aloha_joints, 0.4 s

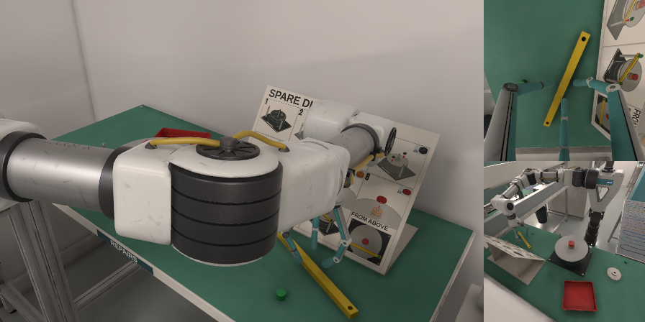R joints 100 74 -111 80 -85 78 -143, 510 -503 39, 0 0 -100, 85 -53 0, 44, tips 0 -30 199, 25 14 199, -25 14 199. Torso joints 369. Base. Camera -64 -774 627, 67 54 -51, 62 -78 0
[1.754, 1.288, -1.943, 1.395, -1.490, 1.358, -2.489, 0.25, 0.000, -0.030, 0.199, 0.025, 0.014, 0.199, -0.025, 0.014, 0.199, 0.369, 0.000, 0.000, 0.000]

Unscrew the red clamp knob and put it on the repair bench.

[1.847, 1.239, -1.925, 1.592, -1.498, 1.453, -1.355, 0.29, 0.000, -0.032, 0.200, 0.028, 0.016, 0.199, -0.028, 0.016, 0.199, 0.368, 0.000, 0.000, 0.000]
